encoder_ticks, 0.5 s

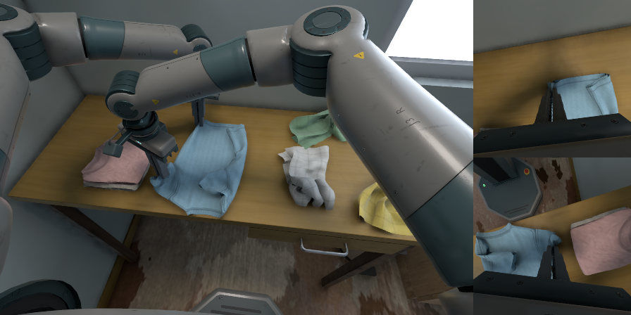R joints 95 -18 -105 84 -85 72 -55, 451 255 884, 1 3 -100, 42 90 3, 4. L joints 93 31 -107 88 -90 79 -122, 666 201 876, 0 9 -100, 1 -100 -9, 4. Torso joints 697. Base. Head 7 53. Camera 130 12 1414, 60 7 -80, 12 -99 0
3124,1849,849,3002,1086,2868,1426,4,3109,2395,828,3052,1026,2942,663,4,697,0,0,2048,2127,2648

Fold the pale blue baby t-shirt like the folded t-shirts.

3148,1952,883,3142,1060,2836,1281,6,3146,2296,787,3020,1013,3051,722,0,697,0,0,2048,2126,2647
